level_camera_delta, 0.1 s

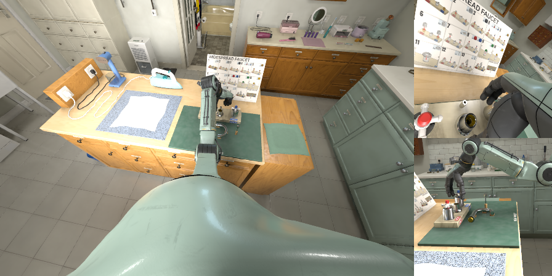R 94 636 676, 0 100 0, 78 0 63, 79, tips 19 9 149, 30 107 150, 8 107 150, -13 48 80. Camera 762, 0 83 56, 100 0 0

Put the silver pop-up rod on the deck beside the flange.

R506487491500500500482t500511500i500490500m500489500r500500499
